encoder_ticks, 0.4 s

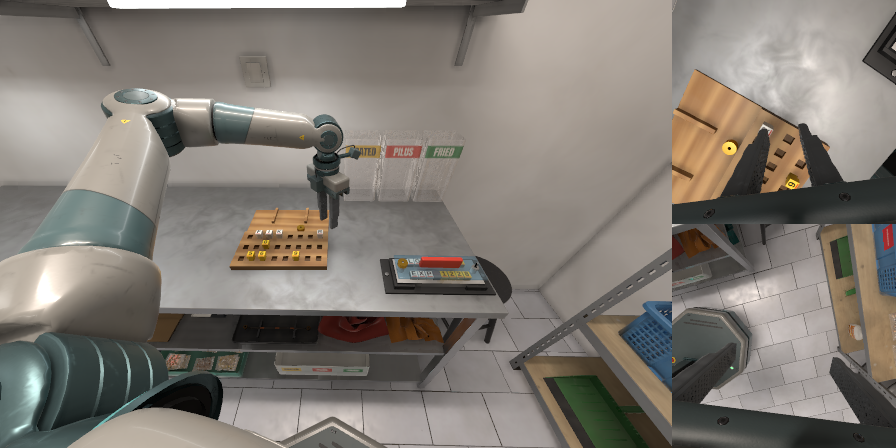R joints 31 106 -12 127 -67 97 -147, 338 -499 238, 0 0 -100, 0 -100 0, 128. L joints 108 46 -110 103 -80 80 28, 602 269 109, 0 0 -100, -46 -89 0, 40. Torso joints 616. Base. Head 24 41. Camera 131 33 550, 69 31 -66, 41 -91 0
2404,3256,1908,3497,1289,3150,372,128,3274,2566,798,3222,1143,2962,2362,40,616,0,0,2048,2322,2513

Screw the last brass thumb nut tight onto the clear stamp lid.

2402,3255,1911,3496,1288,3151,372,128,3286,2646,739,3155,1140,2949,2747,40,616,0,0,2048,2320,2513
